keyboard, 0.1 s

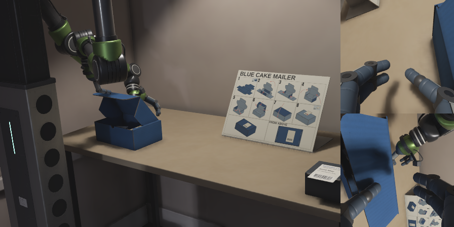R -273 377 1897, 50 68 54, 47 -74 49, 50, tips 0 -34 145, 12 33 146, -12 33 146. L -113 561 2032, 66 71 -24, -67 40 -63, 23, tips 0 21 146, 12 -20 146, -12 -20 146. Base. Camera 1423, -2 26 96, 100 7 0

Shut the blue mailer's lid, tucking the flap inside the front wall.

R> f12 s1 k1 j1 L> f1
